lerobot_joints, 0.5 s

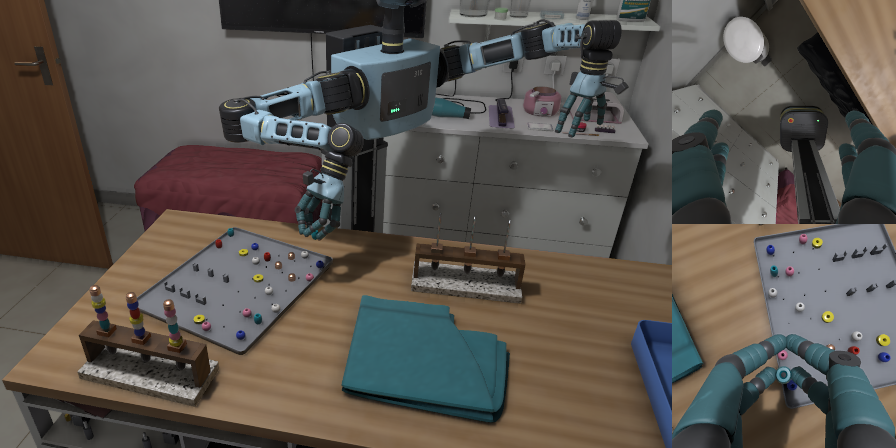R joints 108 103 -108 128 -125 101 12, 348 -518 988, 9 -53 -84, -98 -19 2, 0, tips 19 -4 131, 19 8 131, -19 14 131, -19 -15 131. L joints 113 27 -95 63 -74 104 -54, 562 184 1140, 0 0 -100, 0 -100 0, 112, tips 19 66 131, 19 -66 131, -19 -66 131, -19 66 131. Torso joints 695. Base. Camera 1226 -1138 1657, -67 53 -52, 62 78 0
{"right_j1.pos": 107.9, "right_j2.pos": 102.5, "right_j3.pos": -107.8, "right_j4.pos": 128.5, "right_j5.pos": -125.2, "right_j6.pos": 100.9, "right_j7.pos": 11.6, "right_grip.pos": 0, "right_thumb_x.pos": 18.6, "right_thumb_y.pos": -4.2, "right_thumb_z.pos": 131.0, "right_index_x.pos": 18.6, "right_index_y.pos": 8.1, "right_index_z.pos": 130.9, "right_middle_x.pos": -18.6, "right_middle_y.pos": 13.8, "right_middle_z.pos": 130.9, "right_ring_x.pos": -18.6, "right_ring_y.pos": -15.1, "right_ring_z.pos": 130.8, "left_j1.pos": 112.8, "left_j2.pos": 27.3, "left_j3.pos": -95.1, "left_j4.pos": 62.7, "left_j5.pos": -74.4, "left_j6.pos": 104.1, "left_j7.pos": -53.6, "left_grip.pos": 100, "left_thumb_x.pos": 18.6, "left_thumb_y.pos": 66.1, "left_thumb_z.pos": 131.0, "left_index_x.pos": 18.6, "left_index_y.pos": -66.1, "left_index_z.pos": 131.0, "left_middle_x.pos": -18.6, "left_middle_y.pos": -66.1, "left_middle_z.pos": 131.0, "left_ring_x.pos": -18.6, "left_ring_y.pos": 66.1, "left_ring_z.pos": 131.0, "t1.pos": 694.5, "forward.pos": 0.0, "left.pos": 0.0, "turn_left.pos": 0.0}

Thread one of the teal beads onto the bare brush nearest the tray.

{"right_j1.pos": 110.2, "right_j2.pos": 78.6, "right_j3.pos": -101.2, "right_j4.pos": 124.9, "right_j5.pos": -116.3, "right_j6.pos": 98.3, "right_j7.pos": 5.9, "right_grip.pos": 0, "right_thumb_x.pos": 18.6, "right_thumb_y.pos": -2.3, "right_thumb_z.pos": 129.7, "right_index_x.pos": 18.6, "right_index_y.pos": 4.1, "right_index_z.pos": 128.9, "right_middle_x.pos": -18.6, "right_middle_y.pos": 8.0, "right_middle_z.pos": 129.1, "right_ring_x.pos": -18.6, "right_ring_y.pos": -9.9, "right_ring_z.pos": 129.2, "left_j1.pos": 112.9, "left_j2.pos": 27.4, "left_j3.pos": -95.1, "left_j4.pos": 62.8, "left_j5.pos": -74.3, "left_j6.pos": 104.1, "left_j7.pos": -53.5, "left_grip.pos": 100, "left_thumb_x.pos": 18.6, "left_thumb_y.pos": 66.1, "left_thumb_z.pos": 131.0, "left_index_x.pos": 18.6, "left_index_y.pos": -66.1, "left_index_z.pos": 131.0, "left_middle_x.pos": -18.6, "left_middle_y.pos": -66.1, "left_middle_z.pos": 131.0, "left_ring_x.pos": -18.6, "left_ring_y.pos": 66.1, "left_ring_z.pos": 131.0, "t1.pos": 694.6, "forward.pos": 0.1, "left.pos": 0.0, "turn_left.pos": 0.0}
